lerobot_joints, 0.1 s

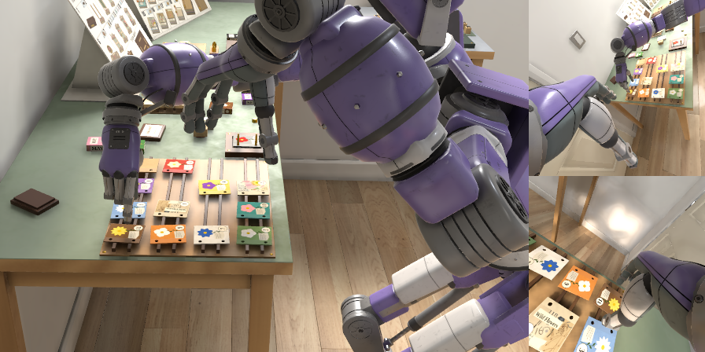R joints 112 6 -66 53 95 -75 -50, 605 84 59, -1 2 -100, -2 100 2, 41, tips 15 9 124, 15 85 126, 6 44 74, -10 40 66. L joints 139 77 -58 97 116 -100 -15, 421 340 322, -1 -1 -100, -67 75 0, 96, tips 15 12 123, 21 -106 124, 4 -106 125, -13 -107 122. Torso joints 308. Base. Camera 417 1060 676, -4 -87 -49, -100 2 4
{"right_j1.pos": 111.7, "right_j2.pos": 5.8, "right_j3.pos": -66.2, "right_j4.pos": 53.0, "right_j5.pos": 95.1, "right_j6.pos": -74.8, "right_j7.pos": -49.7, "right_grip.pos": 42, "right_thumb_x.pos": 14.8, "right_thumb_y.pos": 8.8, "right_thumb_z.pos": 124.4, "right_index_x.pos": 14.8, "right_index_y.pos": 85.0, "right_index_z.pos": 125.9, "right_middle_x.pos": 6.2, "right_middle_y.pos": 43.7, "right_middle_z.pos": 73.9, "right_ring_x.pos": -9.9, "right_ring_y.pos": 40.0, "right_ring_z.pos": 65.9, "left_j1.pos": 139.0, "left_j2.pos": 77.2, "left_j3.pos": -58.1, "left_j4.pos": 97.3, "left_j5.pos": 115.8, "left_j6.pos": -100.0, "left_j7.pos": -15.2, "left_grip.pos": 100, "left_thumb_x.pos": 15.1, "left_thumb_y.pos": 12.0, "left_thumb_z.pos": 123.1, "left_index_x.pos": 21.1, "left_index_y.pos": -105.7, "left_index_z.pos": 124.2, "left_middle_x.pos": 4.0, "left_middle_y.pos": -106.2, "left_middle_z.pos": 125.3, "left_ring_x.pos": -12.5, "left_ring_y.pos": -106.9, "left_ring_z.pos": 121.5, "t1.pos": 307.9, "forward.pos": 0.0, "left.pos": 0.0, "turn_left.pos": 0.0}

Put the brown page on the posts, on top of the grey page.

{"right_j1.pos": 111.7, "right_j2.pos": 1.5, "right_j3.pos": -66.1, "right_j4.pos": 45.9, "right_j5.pos": 94.4, "right_j6.pos": -73.3, "right_j7.pos": -53.3, "right_grip.pos": 42, "right_thumb_x.pos": 14.8, "right_thumb_y.pos": 8.9, "right_thumb_z.pos": 124.4, "right_index_x.pos": 14.9, "right_index_y.pos": 84.4, "right_index_z.pos": 125.9, "right_middle_x.pos": 6.2, "right_middle_y.pos": 43.7, "right_middle_z.pos": 73.6, "right_ring_x.pos": -9.9, "right_ring_y.pos": 39.9, "right_ring_z.pos": 65.4, "left_j1.pos": 138.9, "left_j2.pos": 77.2, "left_j3.pos": -58.1, "left_j4.pos": 97.3, "left_j5.pos": 115.9, "left_j6.pos": -99.9, "left_j7.pos": -15.2, "left_grip.pos": 100, "left_thumb_x.pos": 15.1, "left_thumb_y.pos": 12.0, "left_thumb_z.pos": 123.1, "left_index_x.pos": 21.1, "left_index_y.pos": -105.7, "left_index_z.pos": 124.2, "left_middle_x.pos": 4.0, "left_middle_y.pos": -106.2, "left_middle_z.pos": 125.3, "left_ring_x.pos": -12.5, "left_ring_y.pos": -106.9, "left_ring_z.pos": 121.5, "t1.pos": 307.9, "forward.pos": -0.1, "left.pos": -0.1, "turn_left.pos": 0.0}
